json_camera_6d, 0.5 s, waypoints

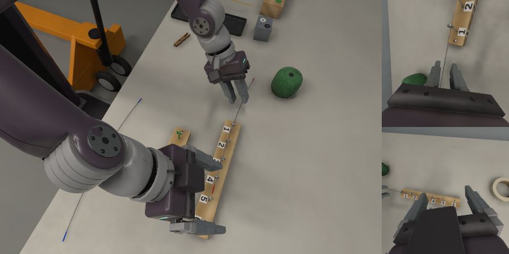R 38 116 394, 67 38 64, -2 87 -50, 94. L 129 -80 633, 42 68 60, -82 0 58, 26. Camera 577, 3 -45 -89
{"right": {"position": [0.038, 0.116, 0.394], "rotation": [0.742, -0.321, -0.588, -0.020, 0.867, -0.498], "gripper": 0.094}, "left": {"position": [0.129, -0.080, 0.633], "rotation": [-0.394, 0.732, -0.555, -0.816, -0.001, 0.578], "gripper": 0.026}}

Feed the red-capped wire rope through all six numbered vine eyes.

{"right": {"position": [0.038, 0.116, 0.395], "rotation": [0.742, -0.320, -0.589, -0.020, 0.868, -0.497], "gripper": 0.094}, "left": {"position": [0.151, -0.131, 0.679], "rotation": [-0.364, 0.630, -0.687, -0.871, 0.033, 0.491], "gripper": 0.026}}
